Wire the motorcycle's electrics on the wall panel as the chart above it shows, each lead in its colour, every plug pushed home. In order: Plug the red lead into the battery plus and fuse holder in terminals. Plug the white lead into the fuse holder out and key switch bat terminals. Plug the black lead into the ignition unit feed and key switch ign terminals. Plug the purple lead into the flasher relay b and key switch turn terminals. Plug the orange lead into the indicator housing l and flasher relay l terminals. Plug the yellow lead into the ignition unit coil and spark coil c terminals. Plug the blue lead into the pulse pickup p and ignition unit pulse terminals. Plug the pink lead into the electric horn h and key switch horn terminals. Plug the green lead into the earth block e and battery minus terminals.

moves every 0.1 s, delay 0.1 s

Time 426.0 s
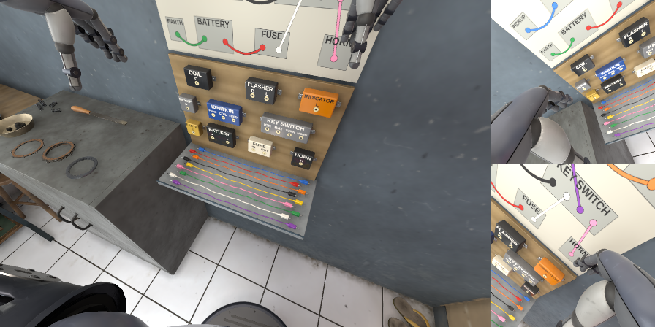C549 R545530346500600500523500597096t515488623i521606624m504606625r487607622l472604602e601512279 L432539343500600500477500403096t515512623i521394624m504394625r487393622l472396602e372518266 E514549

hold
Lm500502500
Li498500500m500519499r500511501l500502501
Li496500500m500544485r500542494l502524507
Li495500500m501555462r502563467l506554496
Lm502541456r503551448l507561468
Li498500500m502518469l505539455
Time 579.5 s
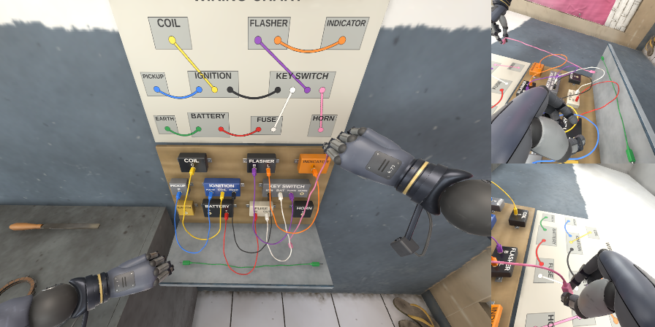C539 R545556338489530595409459502000t518538624i515559626m506545563r489543556l478542551e637558245 L442641312522574564406534493009t515470624i515436625m506456574r490460566l479461560e362570233 E500539

R506467491 L487504500
R507468490 L487504501
R507468490 L487504500
R507468490 L487503500
R507468490 L487503500
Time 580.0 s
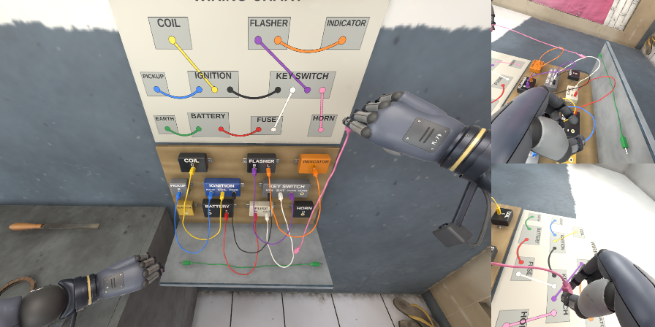C539 R549539333489530595409460502000t518538624i515559626m506545563r489543556l478542551e638552239 L435643312522574564406534493009t515470624i515436625m506456574r490460566l479461560e361567233 E500539

R506468490 L487504500
R506468491 L487504500
R506469491t498517494 L487504500
R506473492 L488504500
R505479493 L492502500
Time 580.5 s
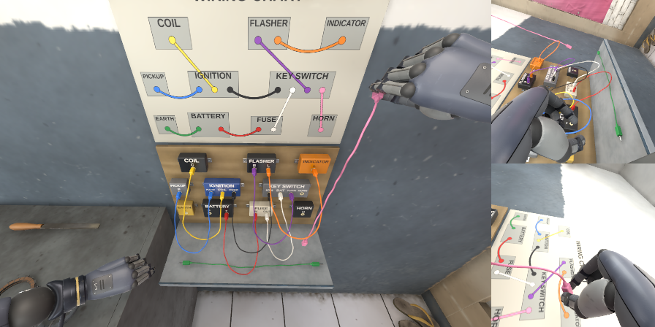C539 R553523327489530595409459502000t518538624i515560626m506545563r489543556l478542551e638551240 L428645312522574564406534493009t515470624i515436625m506456574r490460566l479461560e361564233 E500539

R503486496 L495501500
R501494498
L499500501
hold
Rt502517494 L500500500
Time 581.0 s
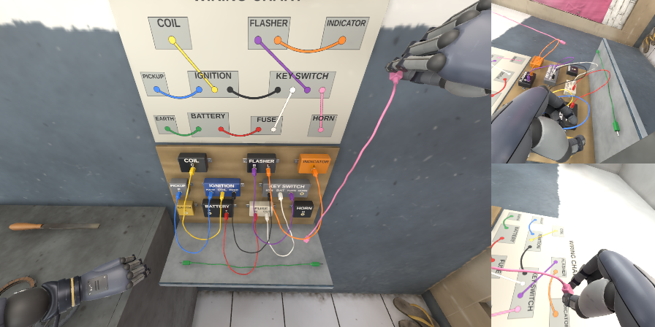C539 R554516325489530595409459502000t516538625i516560626m506545563r489543556l478542551e638551242 L426645312522574564406534493009t515470624i515436625m506456574r490460566l479461560e361563233 E500539

hold
hold
hold
hold
hold
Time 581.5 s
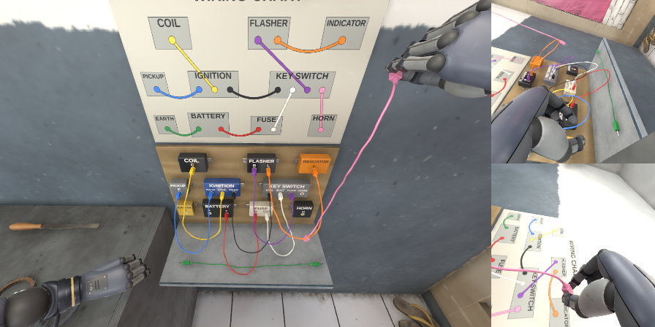C539 R554516325489530595409459502000t516538625i516560626m506545563r489543556l478542551e638551242 L426645312522574564406534493009t515470624i515436625m506456574r490460566l479461560e361563233 E500539

hold
hold
hold
hold
hold
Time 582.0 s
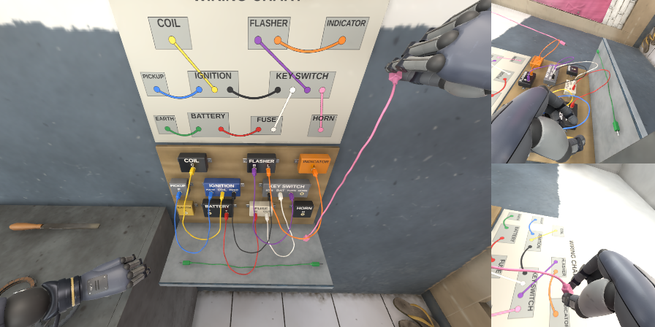C539 R554516325489530595409459502000t516538625i516560626m506545563r489543556l478542551e638551242 L426645312522574564406534493009t515470624i515436625m506456574r490460566l479461560e361563233 E500539

hold
hold
hold
R499496504
R497493509
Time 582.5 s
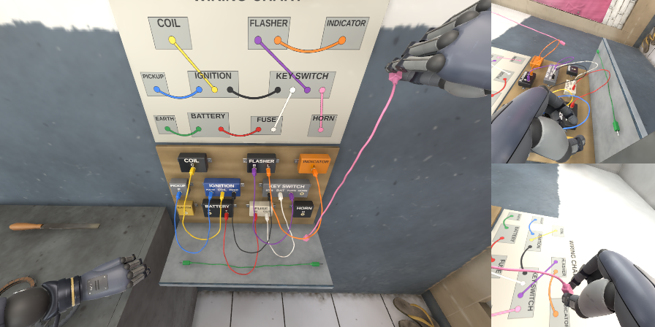C539 R554516325489530595409459502000t516538625i516560626m506545563r489543556l478542551e638551242 L426645312522574564406534493009t515470624i515436625m506456574r490460566l479461560e361563233 E500539

R494488516
R493484522e489506546 Le500500501
R491479523
R490476520
R490474515t502518493
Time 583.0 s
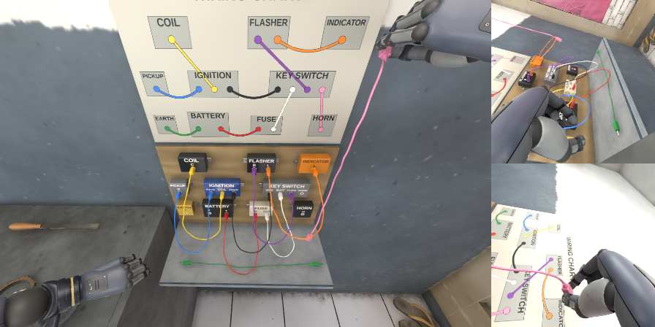C539 R551509334489530595409459502000t516538625i516560626m506545563r489543556l478542551e633554262 L426645312522574564406534493009t515470624i515436625m506456574r490460566l479461560e361563233 E500539

R491474511
R494479507
R496486504
R498494502
R500498500
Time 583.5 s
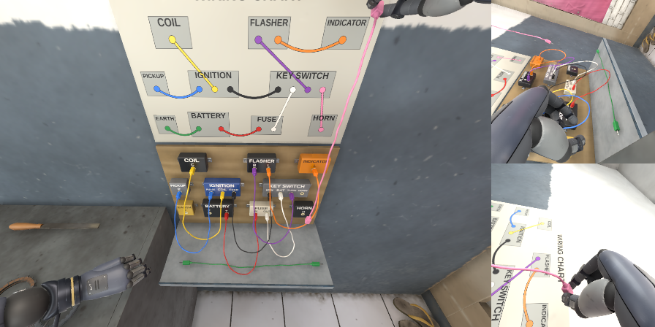C539 R547498340489531595409459502000t517539624i516560627m506545563r489543556l478542551e625549277 L426645312522574564406534493009t515470624i515436625m506456574r490460566l479461560e361563233 E500539

hold
hold
R500500500
hold
hold
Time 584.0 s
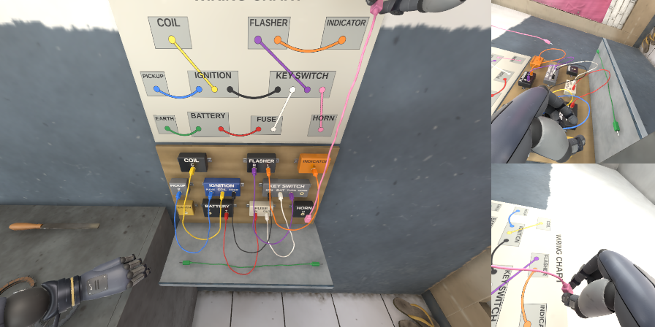C539 R547497340489530595409459502000t517539624i516560627m506545563r489543556l478542551e625549278 L426645312522574564406534493009t515470624i515436625m506456574r490460566l479461560e361563233 E500539

hold
hold
hold
hold
hold
